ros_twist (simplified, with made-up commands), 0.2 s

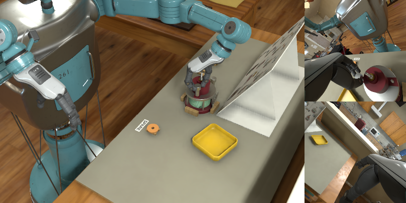R 433 -305 316, 0 0 -100, 100 0 0, 96, tips 15 -12 123, 21 106 124, 4 106 125. L 577 153 136, 0 0 -100, 65 76 0, 17, tips 15 -30 125, 24 -62 126, 6 -62 126. Base. Camera 993 -702 944, -42 60 -68, 83 55 -3

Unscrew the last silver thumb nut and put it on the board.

right_twist: {linear: {x: 0.000, y: 0.000, z: 0.000}, angular: {x: 0.00, y: 0.00, z: 0.00}}
right_gripper: {position: 0.096}
right_thumb: {thumb_x: 0.000, thumb_y: 0.000, thumb_z: 0.000}
right_index: {index_x: 0.000, index_y: 0.000, index_z: 0.000}
right_middle: {middle_x: 0.000, middle_y: 0.000, middle_z: 0.000}
left_twist: {linear: {x: 0.003, y: 0.001, z: 0.002}, angular: {x: 0.00, y: 0.00, z: 0.35}}
left_gripper: {position: 0.001}
left_thumb: {thumb_x: 0.001, thumb_y: -0.027, thumb_z: -0.009}
left_index: {index_x: -0.003, index_y: 0.003, index_z: -0.008}
left_middle: {middle_x: 0.000, middle_y: 0.002, middle_z: -0.008}
cmd_vel: {linear: {x: 0.000, y: 0.000}, angular: {z: 0.00}}
